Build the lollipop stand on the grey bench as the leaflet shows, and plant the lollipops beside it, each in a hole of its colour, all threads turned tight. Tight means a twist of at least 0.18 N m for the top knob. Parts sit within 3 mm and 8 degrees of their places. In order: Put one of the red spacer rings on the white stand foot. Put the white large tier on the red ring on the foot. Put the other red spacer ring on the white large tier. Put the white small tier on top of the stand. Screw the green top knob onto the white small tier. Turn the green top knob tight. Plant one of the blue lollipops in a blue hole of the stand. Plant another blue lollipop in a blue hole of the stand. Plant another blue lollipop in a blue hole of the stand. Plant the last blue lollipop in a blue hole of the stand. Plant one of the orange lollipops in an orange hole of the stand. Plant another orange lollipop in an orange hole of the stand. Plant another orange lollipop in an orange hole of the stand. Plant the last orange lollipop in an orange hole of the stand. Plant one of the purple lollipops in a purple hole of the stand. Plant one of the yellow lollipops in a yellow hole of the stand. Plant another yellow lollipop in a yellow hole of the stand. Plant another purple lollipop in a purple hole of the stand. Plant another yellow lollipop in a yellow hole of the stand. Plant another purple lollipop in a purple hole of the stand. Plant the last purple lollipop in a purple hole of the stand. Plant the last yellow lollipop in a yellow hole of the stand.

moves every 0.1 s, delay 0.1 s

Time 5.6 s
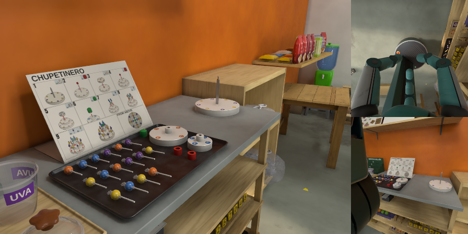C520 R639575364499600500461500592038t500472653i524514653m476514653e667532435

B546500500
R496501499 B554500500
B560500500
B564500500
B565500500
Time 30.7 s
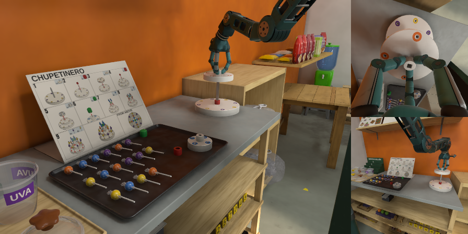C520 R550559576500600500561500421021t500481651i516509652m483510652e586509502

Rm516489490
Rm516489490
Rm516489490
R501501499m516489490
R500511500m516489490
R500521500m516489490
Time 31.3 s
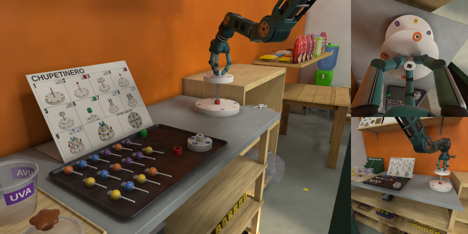C520 R550561576500600500561500421021t500481651i516509652m483510652e586509502

R500525500i483489489m516489490
R500526500m516489490
R500526500m516489490
R500525499m516489491
R500524499m516489491
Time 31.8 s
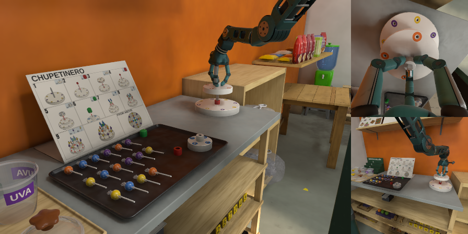C520 R550574576500600499561499421021t500481651i516509652m483510652e586509502

R500522500m516489491
R500515500m516489491
R500509500t500509496i487492493m512492493
R500504500t500503499i495497498m504497498
Rt500499500i501500500m499500500
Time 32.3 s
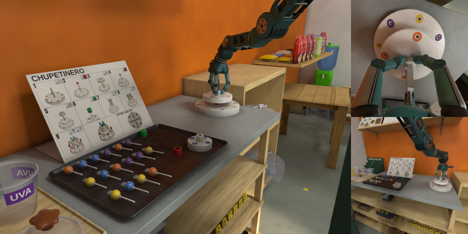C520 R550584576500600500561500421021t500481651i516509652m483510652e585507504

Rt500499500
Rt500498500i501501500m499501500
Rt500498500i502501500m499501500
R500500499t500495500i505503500m495503500
Rt500495500i505503500
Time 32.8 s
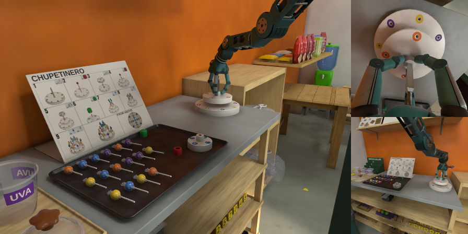C520 R550584576500600500561500421027t500478652i519511652m481511652e585506504

Rt500496500
hold
Rt500499500
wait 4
R500501500
hold
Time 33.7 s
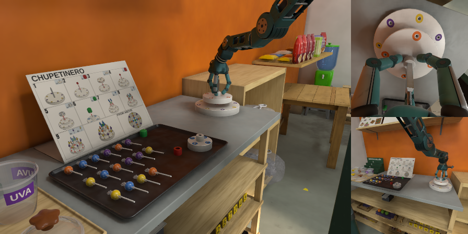C520 R550584576500600500561500421038t500473652i524514652m476514652e585507504

hold
hold
R498484496500499500500
R495471489500498500500
R491475472500495499500
R486486456499491498500
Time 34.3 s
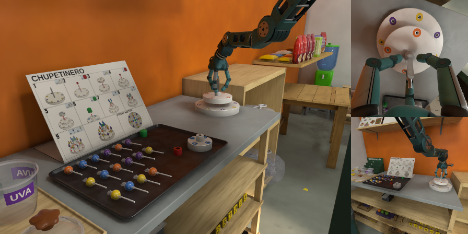C520 R549578574500600500562500422038t500473652i524514652m476514652e586510500

R485494448499489498500
R486497447499488499500
R488499447499488499500
R489500447499487500500
R490502446499485500500
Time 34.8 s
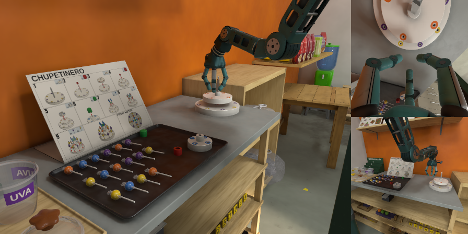C520 R542574548502600501576499435038t500473652i524514652m476514652e589523481

R491504445499484501500
R492504446499483501500
R492504447500482502500
R493503447500481503500
R495503447500481503500
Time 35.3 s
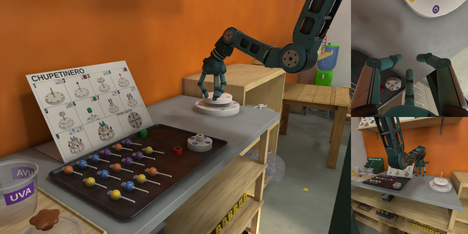C520 R537575519500600501592501461038t500473652i524514652m476514652e596530463

R496502446501481503500
R496501446501481503500
R496500446501481504500
R497500447501480504500
R498501446501480504500
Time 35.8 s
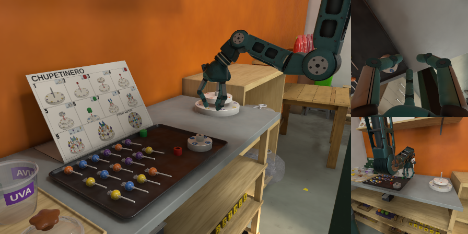C520 R535576490493600503600507496038t500473652i524514652m476514652e607533449

R498504447501480504500
R498509448502478504500
R499513452502477504500
R500516467501483504500
R500517483500490502500
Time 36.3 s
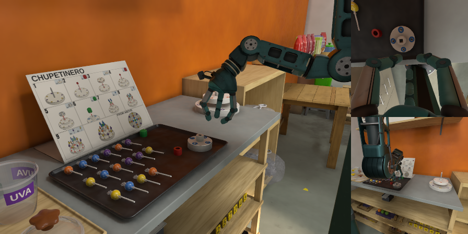C520 R534579462485599504592513536038t500473652i524514652m476514652e620532443

R499514495
R499508499
R500504500
hold
hold
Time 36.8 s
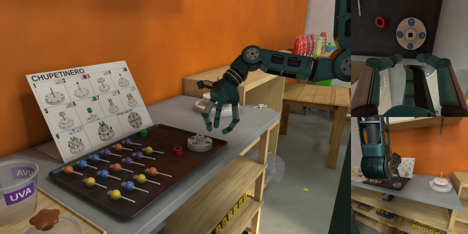C520 R533585457483599502589514544038t500473652i524514652m476514652e621532443

hold
R479497498499502498500
R457494495498504495500
R447492493498506494500
R448493492498507493500
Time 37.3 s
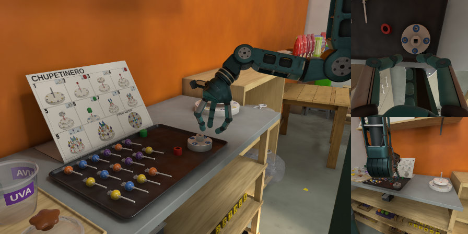C520 R525584456487599501590512541038t500473652i524514652m476514652e612532447

R449494491499508492500
R454495491499508492500
R471501494499506495500
R490508498
R500509501
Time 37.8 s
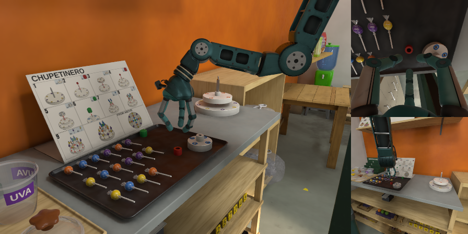C520 R501582452501600500596500529038t500473652i524514652m476514652e583528450

R501506501
hold
R500502500
hold
hold
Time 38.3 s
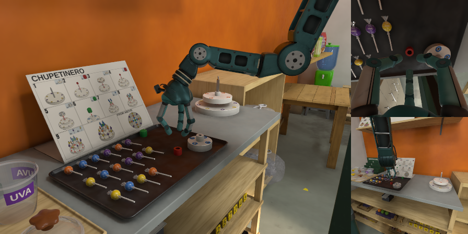C520 R501585452500600500596500528038t500473652i524514652m476514652e583528450

hold
R500511500
R500522500
R500525500
R499523500
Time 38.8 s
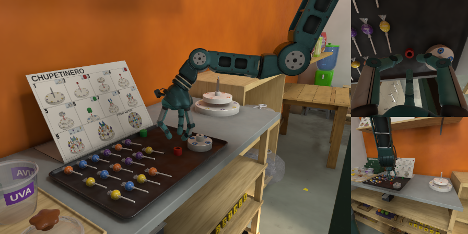C520 R501588452500600500596500528038t500473652i524514652m476514652e583528450

R499521500
R500518500
R501513500
R501508500
hold
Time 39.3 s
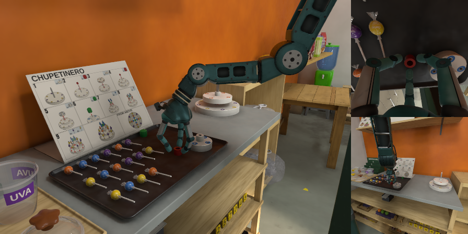C520 R501600452500600500596500528038t500473652i524514652m476514652e581528450

R500501500
hold
Rt500504500i495497500m504497500
Rt500510500i490494500m509495500
Rt500511501i490494500m510494500
Rt500501500i498499499m502499499
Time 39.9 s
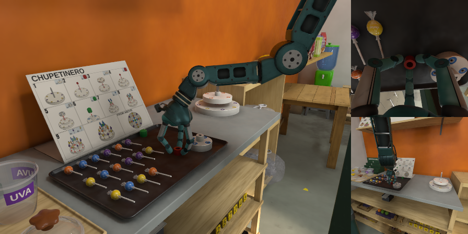C520 R501601452500600500596500528029t500477652i520511653m480512652e581528450

Rt500502498i495497497m505497497
Rt500505496i491495495m508495495
Ri492495496
Rt500505498m507496497
hold
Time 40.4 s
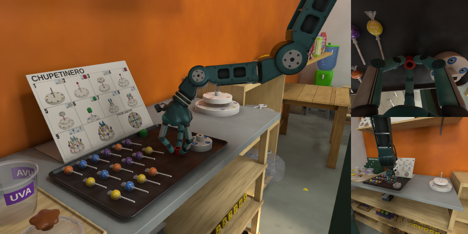C520 R501601452500600500596500528022t500481651i516509652m483510652e581528450

hold
R501483502500502500500
R502467507500504500500
R507464523500508499500
R512470538499512498500
R515477547498513498500
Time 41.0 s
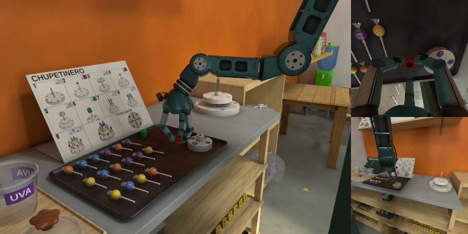C520 R502590457500600500597500522021t500481651i516509652m483510652e584529451

R516481550499513498500
R517483550500512498500
R518483550500512499500
R518484550501512499500
R519485550501511499500
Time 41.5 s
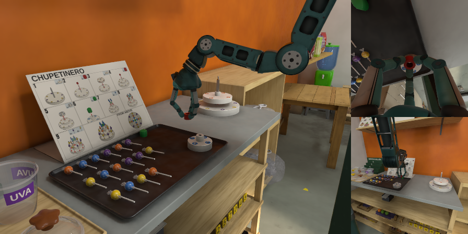C520 R511580483502600497600498499021t500481651i516509652m483510652e587529457

R520485550501511499500
R520485549501511499500
R519485549501511499500
R520485549501511499500
R520484549501512499500
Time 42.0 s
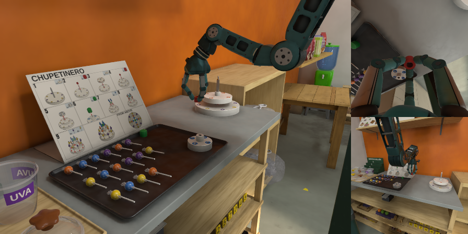C520 R521572507502600497598497480021t500481651i516509652m483510652e587527466

R520484549501512499500
R520484549501511500500
R520485549501511500500
R520485549501511500500
R521484549502511500500
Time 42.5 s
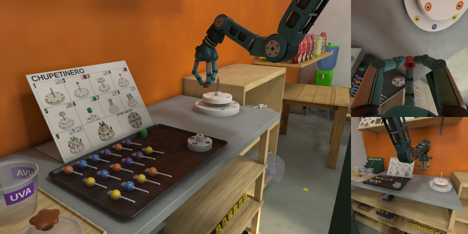C520 R532563536502600498590497457021t500481651i516509652m483510652e585523479

R521484549502512500500
R522485549501512500500
R523488548501513500500
R523491547502514501500
R519499540502513501500
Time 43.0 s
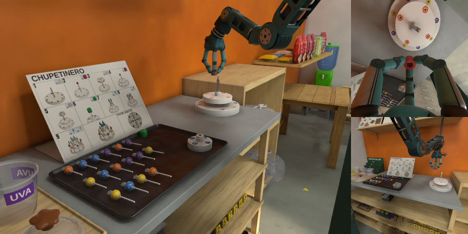C520 R544555563501600499578498438021t500481651i516509652m483510652e585514495

R514506530501511501500
R507508515501506500500
R502506504501502500500
R500504499
R500502499
